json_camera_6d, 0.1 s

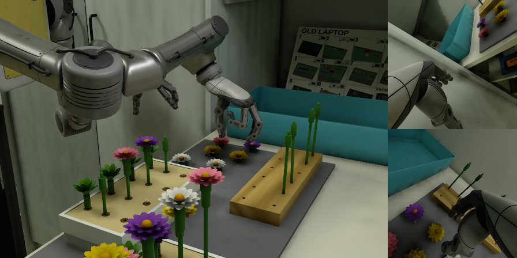R 104 11 1061, 1 94 33, 93 12 -35, 54, tips 13 16 134, 25 86 135, 7 86 135, -11 44 71. L -119 -64 1327, 19 75 63, -97 22 3, 104, tips 9 10 133, 25 -112 135, 6 -113 135, -11 -113 131. Base. Camera 459, -1 -94 -34
{"right": {"position": [0.104, 0.011, 1.061], "rotation": [0.373, -0.310, 0.874, 0.928, 0.116, -0.355], "gripper": 0.054, "thumb": [0.013, 0.016, 0.134], "index": [0.025, 0.086, 0.135], "middle": [0.007, 0.086, 0.135], "ring": [-0.011, 0.044, 0.071]}, "left": {"position": [-0.119, -0.064, 1.327], "rotation": [0.116, 0.622, -0.775, -0.975, 0.221, 0.032], "gripper": 0.104, "thumb": [0.009, 0.010, 0.133], "index": [0.025, -0.112, 0.135], "middle": [0.006, -0.113, 0.135], "ring": [-0.011, -0.113, 0.131]}, "base": [0.000, 0.000, 0.000]}

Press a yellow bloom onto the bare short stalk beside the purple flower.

{"right": {"position": [0.112, 0.020, 1.072], "rotation": [0.370, -0.319, 0.873, 0.929, 0.112, -0.353], "gripper": 0.054, "thumb": [0.013, 0.016, 0.134], "index": [0.025, 0.085, 0.135], "middle": [0.007, 0.085, 0.135], "ring": [-0.011, 0.044, 0.071]}, "left": {"position": [-0.119, -0.064, 1.327], "rotation": [0.115, 0.622, -0.774, -0.975, 0.220, 0.032], "gripper": 0.104, "thumb": [0.009, 0.010, 0.133], "index": [0.025, -0.112, 0.135], "middle": [0.006, -0.113, 0.135], "ring": [-0.011, -0.113, 0.131]}, "base": [0.000, 0.000, 0.000]}
